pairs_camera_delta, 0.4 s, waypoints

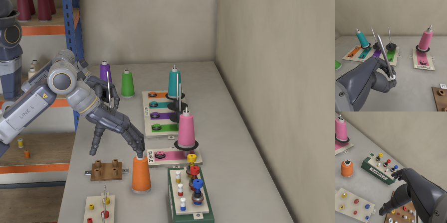R -130 98 1255, 1 91 42, 100 -4 6, 96, tips 15 -12 123, 21 106 124, 4 106 125, -13 107 122, -28 104 102. L -206 -7 1770, 27 96 -1, -83 23 -51, 10, tips 15 -34 124, 24 -59 125, 7 -60 125, -10 -42 56, -22 -42 51. Base. Camera 1693, -1 -91 -41

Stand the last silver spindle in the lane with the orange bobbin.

R: position x=+0 y=+0 z=+0 thumb thumb_x=+0 thumb_y=+0 thumb_z=+0 | L: position x=+53 y=-59 z=+129 rotation rx=+1.2 ry=-6.3 rz=-2.6 grip=-10 thumb thumb_x=+4 thumb_y=-17 thumb_z=-6 index index_x=-2 index_y=+9 index_z=-3 middle middle_x=-1 middle_y=+8 middle_z=-4 ring ring_x=+0 ring_y=-1 ring_z=-1 little little_x=+0 little_y=+0 little_z=-1 | base forward=+0 left=+0 turn_left=+0.0
